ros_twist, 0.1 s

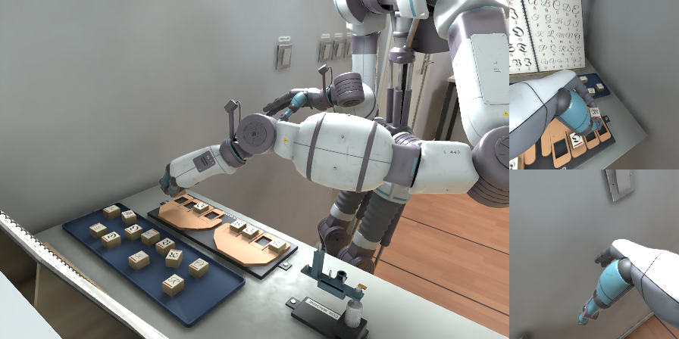R 335 -85 145, 82 -3 -58, -4 -100 0, 119, tips 21 -14 152, 30 130 154, 6 130 155. L 660 238 73, 25 -62 -75, -90 -44 6, 12, tips 22 -35 153, 23 -80 155, 9 -55 79. Base. Camera 684 1030 474, -23 -88 -41, -97 23 4

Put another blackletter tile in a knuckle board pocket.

right_twist: {linear: {x: 0.000, y: 0.000, z: 0.000}, angular: {x: 0.00, y: 0.00, z: 0.00}}
right_gripper: {position: 0.119}
right_thumb: {thumb_x: 0.000, thumb_y: 0.000, thumb_z: 0.000}
right_index: {index_x: 0.000, index_y: 0.000, index_z: 0.000}
right_middle: {middle_x: 0.000, middle_y: 0.000, middle_z: 0.000}
left_twist: {linear: {x: -0.024, y: -0.071, z: -0.026}, angular: {x: 0.07, y: 0.13, z: 0.49}}
left_gripper: {position: 0.000}
left_thumb: {thumb_x: 0.000, thumb_y: 0.000, thumb_z: 0.000}
left_index: {index_x: 0.000, index_y: 0.000, index_z: 0.000}
left_middle: {middle_x: 0.000, middle_y: 0.000, middle_z: 0.000}
cmd_vel: {linear: {x: 0.000, y: 0.000}, angular: {z: 0.00}}
